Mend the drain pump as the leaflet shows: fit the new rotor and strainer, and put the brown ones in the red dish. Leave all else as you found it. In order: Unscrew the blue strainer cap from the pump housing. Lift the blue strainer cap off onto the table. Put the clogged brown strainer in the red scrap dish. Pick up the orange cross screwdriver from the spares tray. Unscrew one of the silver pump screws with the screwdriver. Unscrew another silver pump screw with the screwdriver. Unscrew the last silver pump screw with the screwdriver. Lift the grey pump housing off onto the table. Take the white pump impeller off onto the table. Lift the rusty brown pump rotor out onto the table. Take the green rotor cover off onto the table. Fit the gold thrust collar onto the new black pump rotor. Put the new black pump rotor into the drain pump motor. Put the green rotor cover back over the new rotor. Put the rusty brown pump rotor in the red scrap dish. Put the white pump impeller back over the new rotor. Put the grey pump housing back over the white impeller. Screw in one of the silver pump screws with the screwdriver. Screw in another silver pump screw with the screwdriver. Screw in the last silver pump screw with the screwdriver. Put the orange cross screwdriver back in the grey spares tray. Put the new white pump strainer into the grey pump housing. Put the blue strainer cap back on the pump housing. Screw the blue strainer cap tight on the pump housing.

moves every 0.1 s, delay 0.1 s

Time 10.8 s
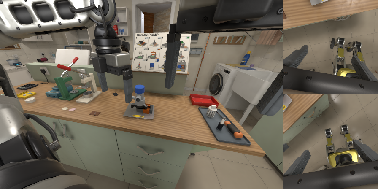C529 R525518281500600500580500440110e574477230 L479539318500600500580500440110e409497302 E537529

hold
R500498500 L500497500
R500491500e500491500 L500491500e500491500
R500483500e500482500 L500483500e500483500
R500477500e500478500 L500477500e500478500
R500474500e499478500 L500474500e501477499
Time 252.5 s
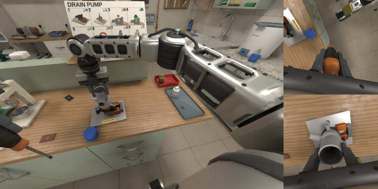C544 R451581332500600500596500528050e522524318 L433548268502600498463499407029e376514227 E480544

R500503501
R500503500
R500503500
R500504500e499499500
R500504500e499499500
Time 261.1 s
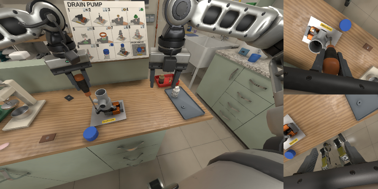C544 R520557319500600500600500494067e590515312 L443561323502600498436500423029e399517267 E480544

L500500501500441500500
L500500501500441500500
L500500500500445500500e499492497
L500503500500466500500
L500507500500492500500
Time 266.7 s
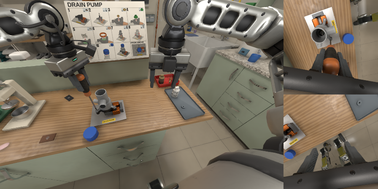C544 R520557319500600500600500494067e590515312 L443561323503600500506500400029e398514265 E480544

L500507500500492500500
L500505500500523500500
L500503500499547500500
L500502500499557500500
L500502499500560500500
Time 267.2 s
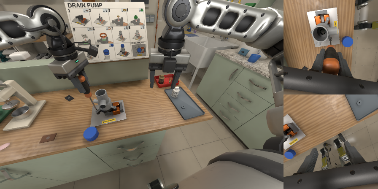C544 R519557319500600500600500494067e590515312 L443563323502600499470499404029e399516266 E480544

L500502499500560500500
L500502499500560500500
L499502500500560500500
L499502500500560500500
L499502500500560500500
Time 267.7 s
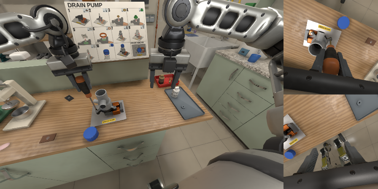C544 R519557319500600500600500494067e590515312 L443563322500600497401499485029e399518267 E480544

L499502500500560500500
L499502500500560500500
L499502500500560500500
L499502501500560499500
L499502501500560499500
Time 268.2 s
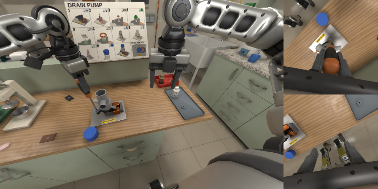C544 R519557319500600500600500494067e590515312 L442563322497600499453499588029e399520268 E480544

L500502501500560500500e498501498
L500502501500560500500
L500502501500560500500
L500502501500560499500
L500502501500560499500
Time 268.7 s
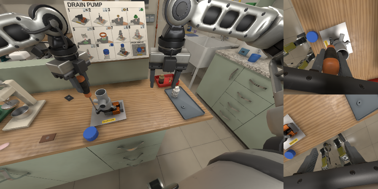C544 R520557319500600500600500494067e590515312 L442563323497600502549500587029e398521267 E480544

L501502501500560500500
L501502501500560500500
L501501501499556500500
L500497500499535500500
L500493500500509500500
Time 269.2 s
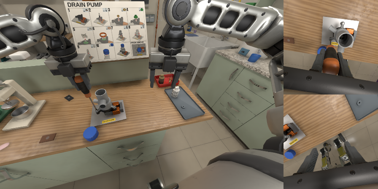C544 R520557319500600500600500494067e590515312 L442562323500600503600500498029e398522267 E480544

L500493499500478500500
L500497500500453500500
L500501500500443500500e501494500
L500502499500441500500
L500501499501441500500
